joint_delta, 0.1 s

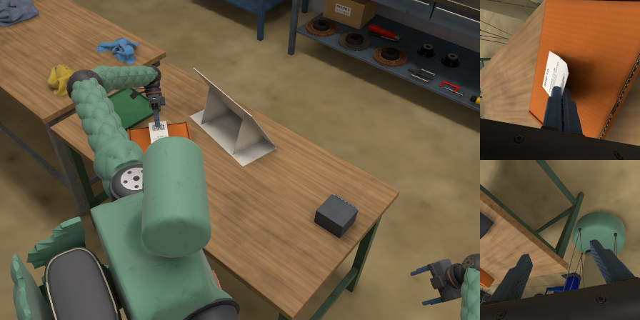R joints 58 42 -64 91 97 -88 51, 776 -171 956, -29 42 -86, -19 -91 -38, 80. L joints 87 92 -124 58 134 -96 118, 359 962 916, -19 -64 -74, 21 71 -67, 0. Torso joints 792. Base. Camera -70 -545 2251, 34 61 -71, 88 -48 1

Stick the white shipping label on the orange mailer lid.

L481481485476525511477499 B500500500
